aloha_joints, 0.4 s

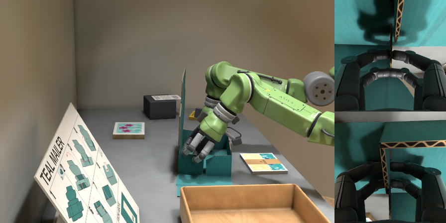R joints -7 -12 63 52 37 -112 -54, 542 -138 1, 18 3 -98, -14 99 0, 0, tips 19 -9 127, 18 6 127, -18 6 130, -18 -8 131. L joints -21 -23 58 75 11 -93 -34, 555 87 54, 58 8 -81, -14 99 0, 0, tips 18 8 130, 18 -6 131, -18 -6 128, -18 5 129. Torso joints 676. Base. Camera 353 1311 517, 20 -94 -26, -98 -21 2
[-0.375, -0.409, 1.005, 1.315, 0.193, -1.628, -0.589, 0.00, 0.018, 0.008, 0.130, 0.018, -0.006, 0.131, -0.018, -0.006, 0.128, -0.018, 0.005, 0.129, -0.124, -0.216, 1.096, 0.901, 0.643, -1.952, -0.945, 0.00, 0.019, -0.009, 0.127, 0.018, 0.006, 0.127, -0.018, 0.006, 0.130, -0.018, -0.008, 0.131, 0.676, 0.000, 0.000, 0.000]

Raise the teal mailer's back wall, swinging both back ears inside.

[-0.371, -0.391, 0.992, 1.289, 0.200, -1.627, -0.595, 0.00, 0.018, -0.007, 0.120, 0.018, 0.018, 0.111, -0.018, 0.016, 0.113, -0.018, -0.018, 0.113, -0.124, -0.317, 1.067, 1.021, 0.569, -1.803, -1.020, 0.00, 0.019, 0.002, 0.122, 0.018, -0.011, 0.118, -0.018, -0.011, 0.117, -0.018, 0.011, 0.117, 0.675, 0.000, 0.000, 0.000]
